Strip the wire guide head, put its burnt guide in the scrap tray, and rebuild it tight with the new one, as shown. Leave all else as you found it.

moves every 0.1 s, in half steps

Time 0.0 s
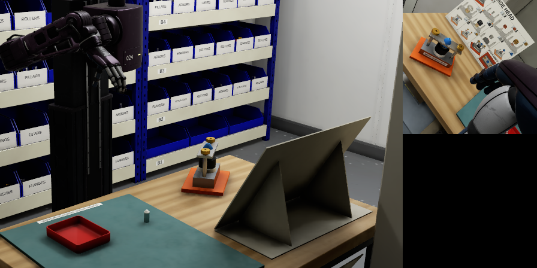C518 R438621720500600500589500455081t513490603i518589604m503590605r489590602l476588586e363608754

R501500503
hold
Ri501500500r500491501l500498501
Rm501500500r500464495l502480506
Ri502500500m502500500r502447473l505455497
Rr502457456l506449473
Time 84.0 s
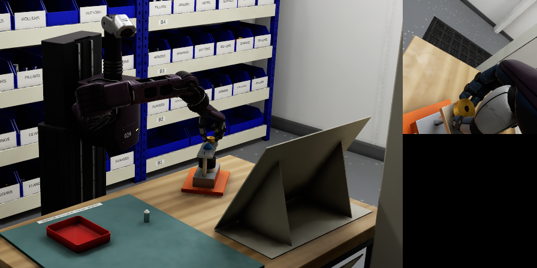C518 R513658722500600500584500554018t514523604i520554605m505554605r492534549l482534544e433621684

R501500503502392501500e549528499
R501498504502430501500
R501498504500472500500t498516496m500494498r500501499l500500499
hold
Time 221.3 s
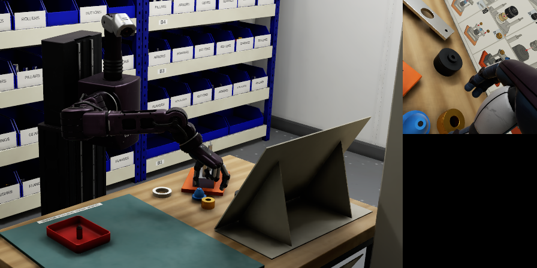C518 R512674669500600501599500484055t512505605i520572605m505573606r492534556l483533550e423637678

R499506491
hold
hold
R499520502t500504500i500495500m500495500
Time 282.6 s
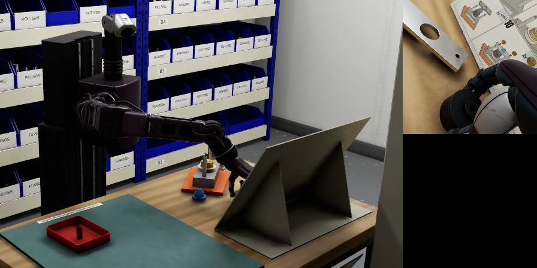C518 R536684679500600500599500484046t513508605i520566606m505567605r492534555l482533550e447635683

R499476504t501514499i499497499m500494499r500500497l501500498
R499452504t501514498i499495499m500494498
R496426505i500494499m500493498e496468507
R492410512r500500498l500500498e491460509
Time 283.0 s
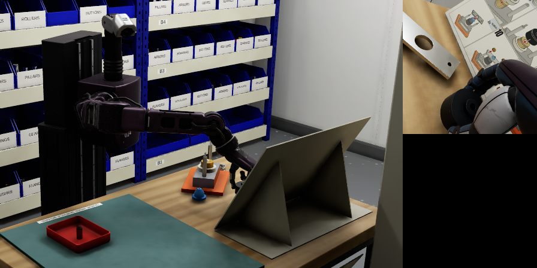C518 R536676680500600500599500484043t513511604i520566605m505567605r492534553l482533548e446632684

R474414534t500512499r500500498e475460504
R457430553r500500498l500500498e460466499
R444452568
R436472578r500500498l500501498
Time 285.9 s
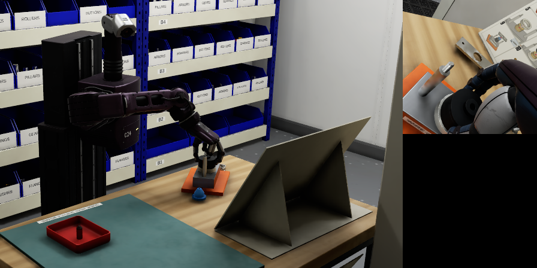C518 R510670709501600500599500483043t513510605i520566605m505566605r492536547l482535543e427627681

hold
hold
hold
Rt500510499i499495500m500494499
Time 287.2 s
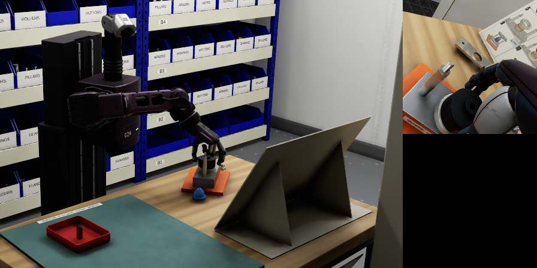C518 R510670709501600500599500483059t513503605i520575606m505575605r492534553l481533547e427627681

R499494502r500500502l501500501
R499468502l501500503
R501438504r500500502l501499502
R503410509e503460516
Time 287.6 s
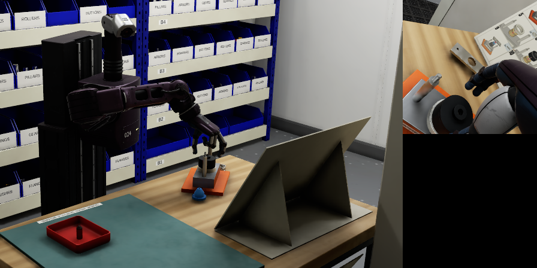C518 R510662709501600501599499483059t512503605i520575606m505575605r492534555l482533549e427625682

R508408520r500500501l500500501e512452521
R522454547e533460522
R534516575e554474522
R540560583e567488520
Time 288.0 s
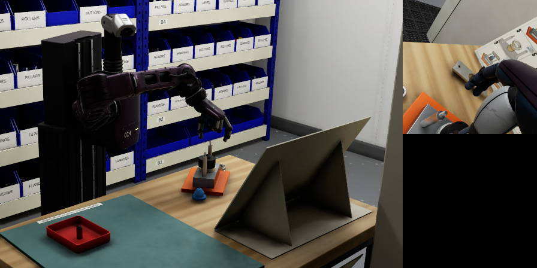C518 R515657720500600500599500483059t512503605i520575606m505575605r492534555l482533550e434616686

R537572580e571494522
R531574571500500500500
R527568564
R522562549
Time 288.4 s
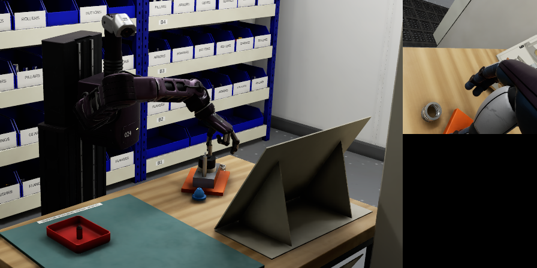C518 R522672734500600500599500483059t512503605i520575606m505575605r492534555l482533550e448616691

R514550534
R506530519
R501510509
hold
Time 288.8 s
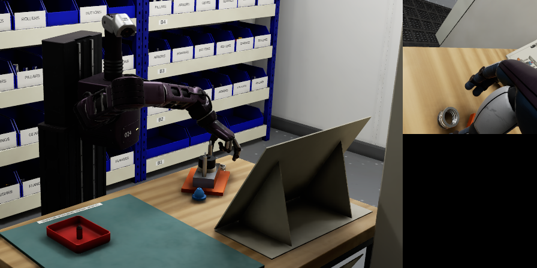C518 R523677737500600500599500483059t512503605i520575606m505575605r492534555l482533550e454618693

hold
R499522502t500504500i500496500m500495500
R499544502
R499546502i500496500m500495500e511518497
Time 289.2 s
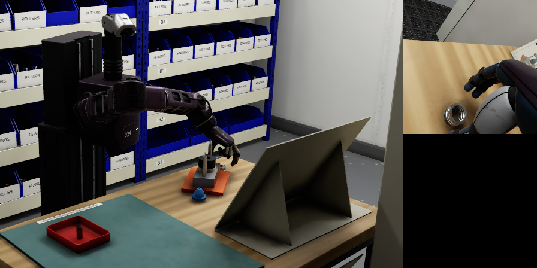C518 R523683737500600500599500483053t513506605i520572606m505571605r492534555l482533550e455621692

R499532504t500504500i500496500m500495500
R499516504t500504500i500496500m500495500
Ri500495500m500495500
Rt500504500i500495500m500495500
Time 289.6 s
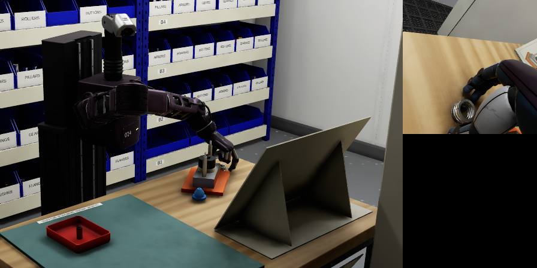C518 R523686738500600500599500483043t513510605i520567606m505565605r492534555l482533550e457622692

Rt500504500i500495500m500495500
Rt500504500i500494500m500495500
Rt500504500i500494500m500495500
Rt500504500i500494500m500495500
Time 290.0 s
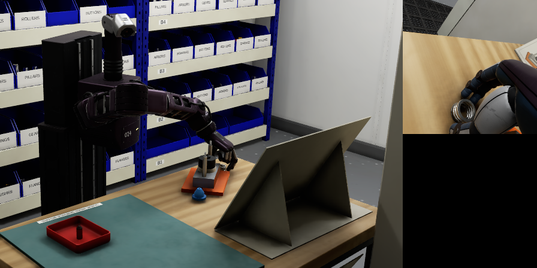C518 R523686738500600500599500483032t513515605i520559606m505559605r492534555l482533550e457622692

Rt500505500i500494500m500495500
Rt500505500i500494500m500495500
Rt500506500i500494500m500495500
Rt500506500i500494500m500495500
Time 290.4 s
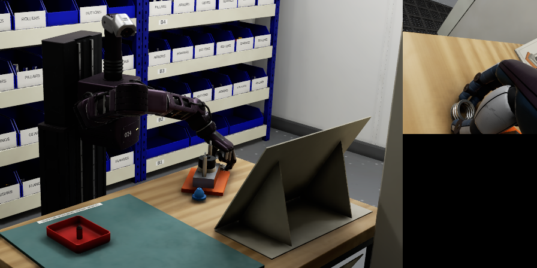C518 R523686738500600500599500483022t513519605i521553606m505554606r492534555l482533550e457622692

Rt500503499i499498499m500499499
Rt500508498i499497498m500497498r500500499l500500499
Rt501513497i499495498m500495498r500500497l500500498
Rt501514497m500494498
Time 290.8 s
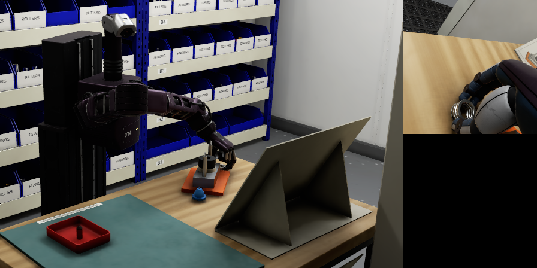C518 R523686738500600500599500483021t513520605i520553605m505554605r492534553l482533549e457622692

Ri499494499l501500498
Ri498493498m500493497r500500498l501501498
R499496502r500500498
R499476502
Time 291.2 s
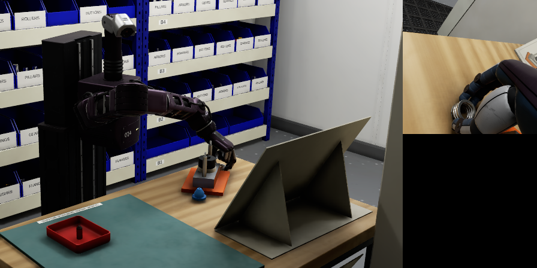C518 R523685737500600500599500483020t513520605i520552605m505553605r492534551l483534546e456622692

R499448502r499500498l500500498
R499420502
R497402501
R494394492r500501498l500500498e463454509
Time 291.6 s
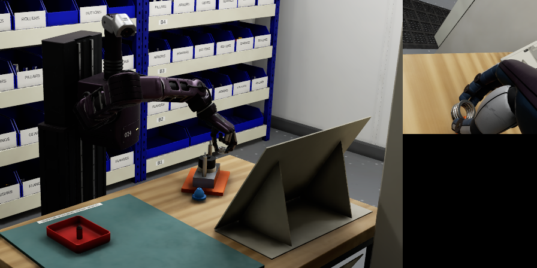C518 R523668737500600500599500483020t513520605i520552605m505553605r491534549l482534545e452616693

R489396477
R477416448
R465444423
R460470406r500501499l500501500
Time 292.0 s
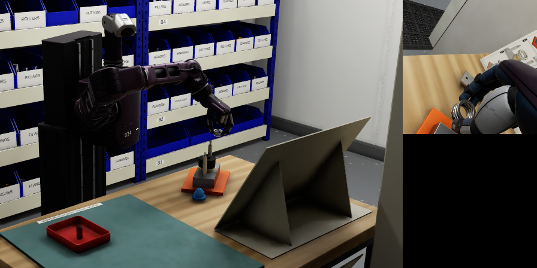C518 R517653724501600500599500483020t513520605i520552605m505553605r492535548l482534543e441613690

R459490408e427534465
R467518428e444534473
R475540448
R488548473
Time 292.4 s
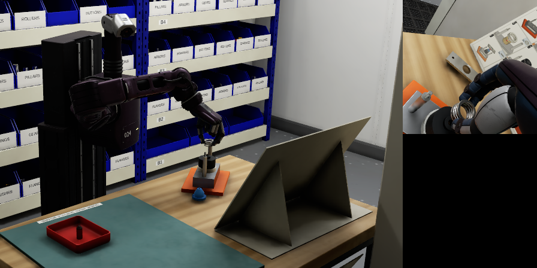C518 R511658710500600500599500483020t513520605i520552605m505553605r492536547l482535543e429620684

R495544490
R498526499
R499510502
hold
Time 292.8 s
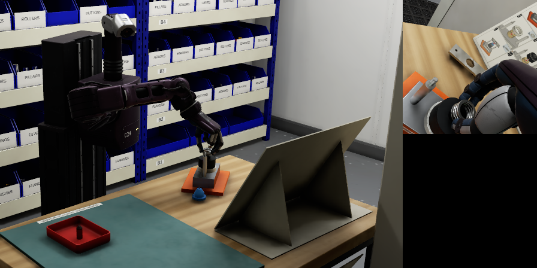C518 R511663709500600500599500483020t513520605i520552605m505553605r492536547l482535543e428624682

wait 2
R501502503
R501506503
R499508504
R499508502
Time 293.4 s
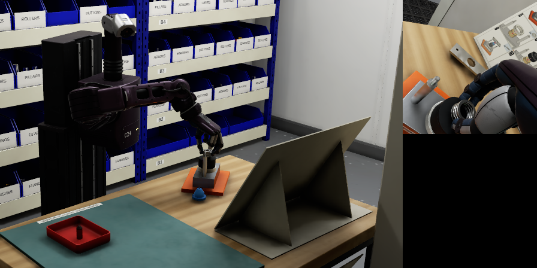C518 R511664709500600500599500483020t513520605i520552605m505553605r492536547l482535543e428624682

R499510502
R499510502
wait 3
Rt501507499i500497499m500497499
Rt501500500i500499500m500499500
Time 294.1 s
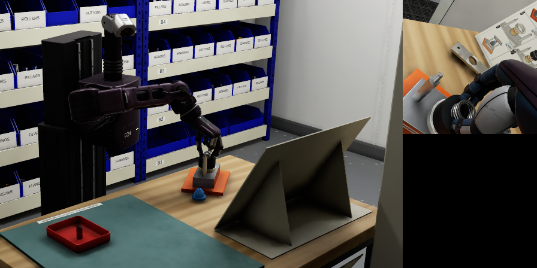C518 R511665709500600500599500483020t513520605i520552605m505553605r492536547l482535543e428625682

Rt500498500i500502500m500502500
Rt500496500i500504500m500504500
Rt500491500i500513500m500512500r500500501l500500501
Rt500483499i500521500m500520500r500499504l500499503
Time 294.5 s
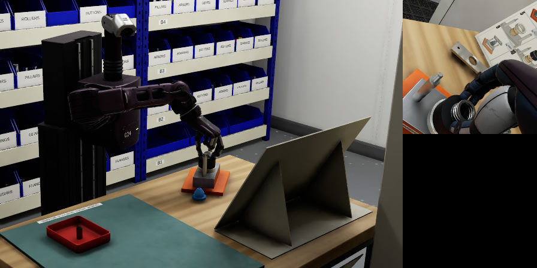C518 R511665709500600500599500483031t513515605i520558606m506559605r492536548l482535543e428625682

Rt500488500m500516500r500499503l500499502
Ri500509499r500499505l501499504
Rt500499500r500499504
Rr500499504l500499503
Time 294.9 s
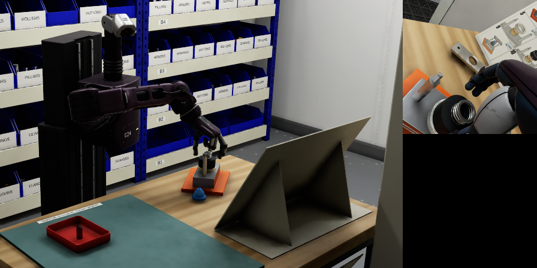C518 R511665709500600500599500483059t513503605i520574605m506574605r492534553l482533548e428625682

Rt500501500r500500502
Rl500500502
R499484502
R500454500
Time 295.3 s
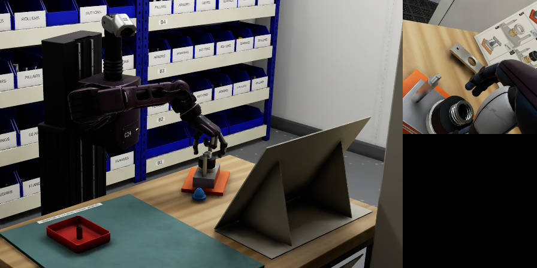C518 R511663709500600500599500483058t513504605i520574605m506575605r492534555l482533550e428624682

R496450480
R490474448
R485516423e462528487
R484550415
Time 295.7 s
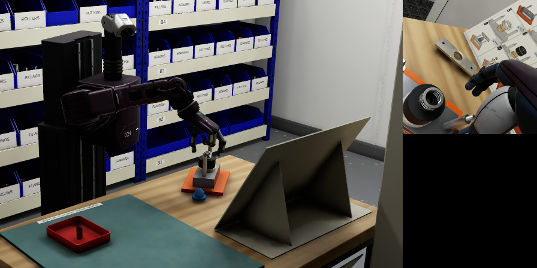C518 R509661697500600500599500483058t513504605i520574605m506575605r492534555l482533550e423626681

R486566422
R487566430
R489556439
R490548448
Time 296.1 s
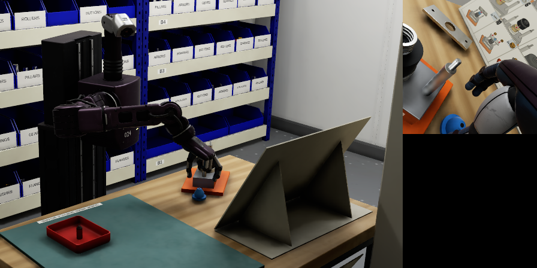C518 R507674683500600500599500483058t513504605i520574605m506575605r492534555l482533550e418635678

R492532466
R496514486
hold
hold
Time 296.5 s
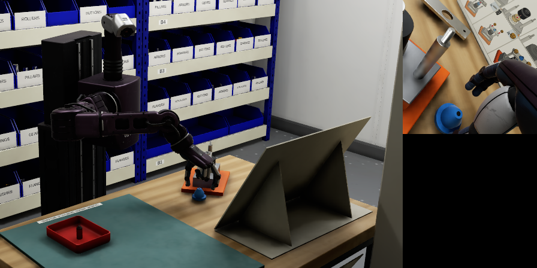C518 R506677679500600500599500483058t513504605i520574605m506575605r492534555l482533550e416637678

R499522504t500503500i500494501m500495500
R499542504500498500500
R499546504t500503500i500495500m500495500
R499532502t500503500i500496500m500495500
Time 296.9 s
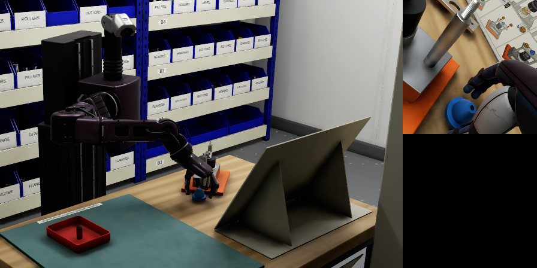C518 R506685680500600500599500484049t513507605i520568606m506569605r492534555l482533550e416639677

R499516502t500503500i500495500m500495500
Rt500503500i500495500m500495500
Rt500503500i500495500m500495500
Rt500504500i500494500m500495500
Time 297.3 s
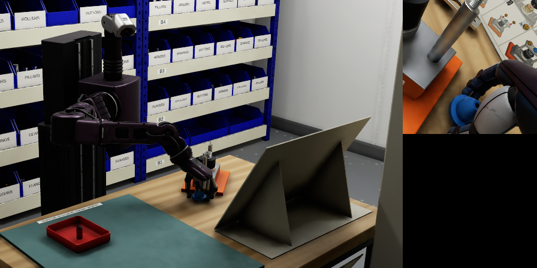C518 R506686680500600500599500484040t513510605i520562606m505563605r492534555l482533550e416640677

Rt500504500i500494500m500495500
Rt500504500i500494500m500495500
Rt500500499i500499500m500497500
Rt500506499i499497499m500498499
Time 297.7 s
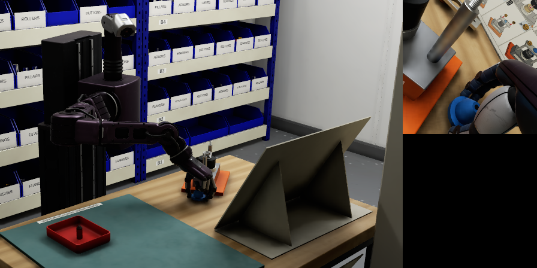C518 R506686680500600500599500484036t513510605i520559606m506559606r492534555l482533550e416640677

R499496502t501511498i499495498m500497498r500500498l500500498
R499476502t501515498i499493498m500495498l501500498
R501448503r500500498e499478504
R501420503r500500498l501500498
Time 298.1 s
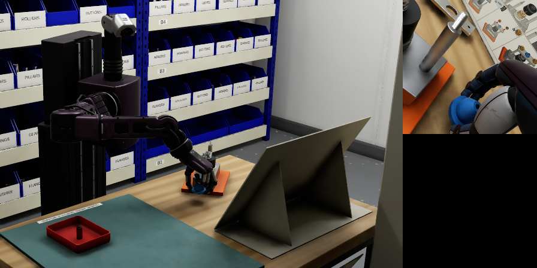C518 R506679679500600500599500484034t513512604i520558605m506560605r492534553l483533548e416638678

R501402504m499494498r500500498
R501392509r500500498l500500498
R503394518
R509412547r500500498l500500498
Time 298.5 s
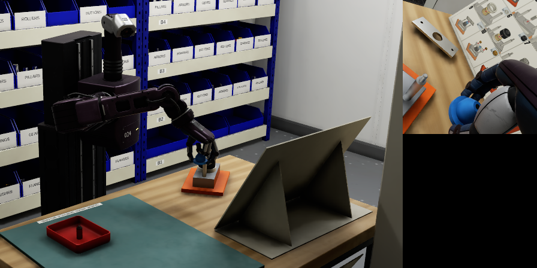C518 R506658682501600500599499484034t513512604i520558605m505559605r492534551l482533546e418631679

R516436577e525452515
R521464596
R521488602r500501498l500501498
R518514590
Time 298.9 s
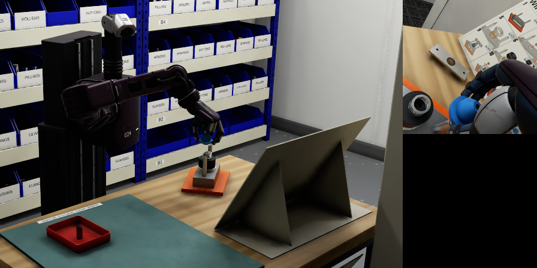C518 R510652701500600500599500484034t513512604i520558605m505559605r492534549l482534544e424623682

R513532570500500500500
R508540545
R503540522r499501499l500501499
R501526509
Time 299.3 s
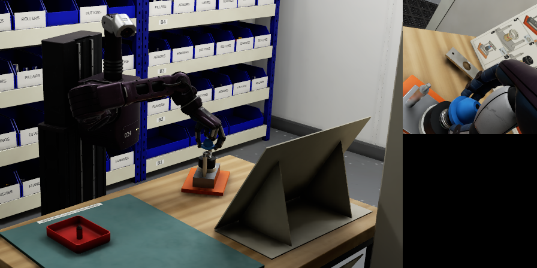C518 R511660709500600500599500484034t513512604i520558605m505559605r492535547l482535543e428622683

hold
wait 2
R499500502
R499502504
R499504504
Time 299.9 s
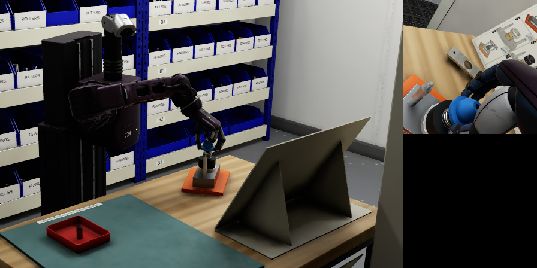C518 R511660709500600500599500484034t513512604i520558605m505559605r491536547l482535543e428623682

R499506504
R499508504
R501508503
R501508503e497496501
